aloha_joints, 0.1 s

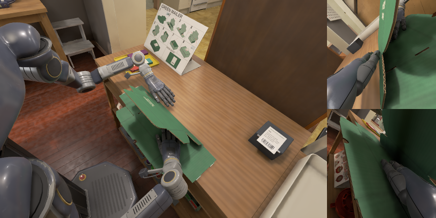R joints 76 22 -88 100 70 -64 -59, 427 -64 809, 16 33 -93, 36 85 37, 32, tips 55 104 75, 26 145 95, 4 156 99, -18 146 96, -39 122 86. L joints 58 40 -59 83 83 -81 -64, 492 194 851, 9 -26 -96, -34 90 -27, 28, tips 52 -106 73, 26 -143 97, 4 -154 102, -18 -145 97, -40 -123 85. Torso joints 545. Base. Camera 249 -321 1485, 31 55 -77, 91 -41 7
[1.021, 0.704, -1.023, 1.455, 1.441, -1.417, -1.121, 0.29, 0.052, -0.106, 0.073, 0.026, -0.143, 0.097, 0.004, -0.154, 0.102, -0.018, -0.145, 0.097, -0.040, -0.123, 0.085, 1.321, 0.388, -1.529, 1.749, 1.218, -1.109, -1.021, 0.33, 0.055, 0.104, 0.075, 0.026, 0.145, 0.095, 0.004, 0.156, 0.099, -0.018, 0.146, 0.096, -0.039, 0.122, 0.086, 0.545, 0.000, 0.000, 0.000]

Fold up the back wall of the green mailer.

[0.971, 0.754, -0.996, 1.397, 1.467, -1.417, -1.132, 0.32, 0.060, -0.103, 0.073, 0.027, -0.143, 0.097, 0.004, -0.154, 0.102, -0.018, -0.145, 0.097, -0.040, -0.123, 0.084, 1.267, 0.416, -1.522, 1.730, 1.147, -1.119, -0.951, 0.18, 0.058, 0.102, 0.077, 0.027, 0.133, 0.108, 0.001, 0.141, 0.114, -0.020, 0.136, 0.107, -0.039, 0.120, 0.088, 0.544, 0.000, 0.000, 0.000]
